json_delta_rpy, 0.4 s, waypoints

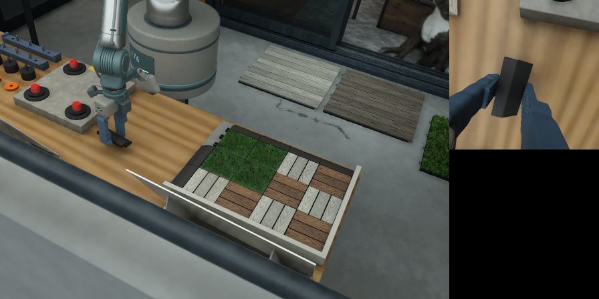R 452 283 48, 1 0 -100, -98 -19 -1, 42. Base. Camera 963 1144 919, -55 -48 -68, -71 70 8

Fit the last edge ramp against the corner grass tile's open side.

{"arm": {"position": {"x": -31.8, "y": 17.6, "z": 6.7}, "rotation": {"roll": 0.2, "pitch": -3.2, "yaw": -34.8}, "grip": 0.35}, "base": {"forward": 0.0, "left": 0.1, "turn_left": 0.0}}
